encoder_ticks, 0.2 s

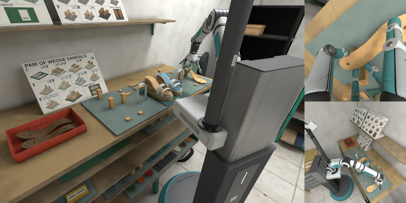R joints 23 45 74 7 53 -143, 701 -246 87, 17 3 -99, -44 90 -5, 46, tips 0 -34 146, 104 -34 137, 18 26 146, -16 24 146, -105 -34 136. Torso joints 706. Base. Camera -402 577 543, 79 -35 -51, -39 -92 2
2309,2555,2892,2123,2652,422,46,0,-34,146,104,-34,137,18,26,146,-16,24,146,-105,-34,136,706,0,0,2048

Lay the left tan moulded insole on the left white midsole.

2307,2544,2887,2121,2667,425,32,0,-22,141,100,-32,140,13,17,143,-13,15,142,-99,-32,140,706,0,0,2048
